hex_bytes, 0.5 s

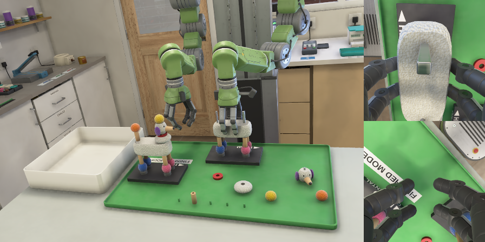R -77 516 1171, 0 100 0, 89 0 46, 22, tips 19 -19 146, 18 19 147, -18 19 146, -18 -19 146. L 99 518 1090, 0 100 1, -32 1 -95, 51, tips 18 33 146, 18 -34 147, -18 -34 146, -18 33 146. Base. Camera 647, -6 40 92, 99 15 0

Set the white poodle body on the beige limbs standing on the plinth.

800800800800800800D368008008008008008008008008008008008008007FC8118008008007AB80398C85F8005E78968005ED896800A03893800800800
